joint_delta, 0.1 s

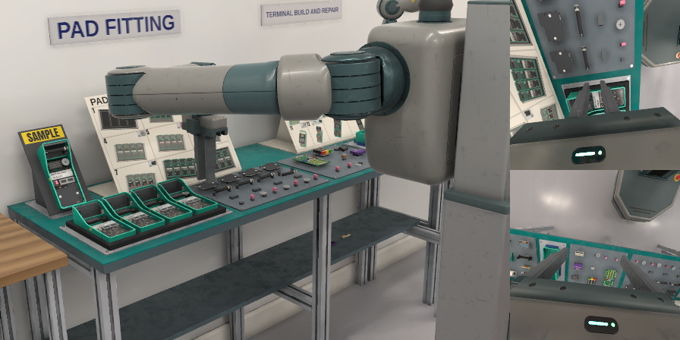R joints -20 120 18 126 -69 71 -138, 438 -414 214, 0 0 -100, 0 100 0, 128. L joints 86 32 -92 101 -95 87 -22, 605 137 67, 0 0 -100, -100 2 0, 26. Torso joints 616. Base. Camera -617 1140 572, 69 -66 -30, -70 -72 -1

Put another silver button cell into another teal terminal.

L490449498547489504598500 B500500500
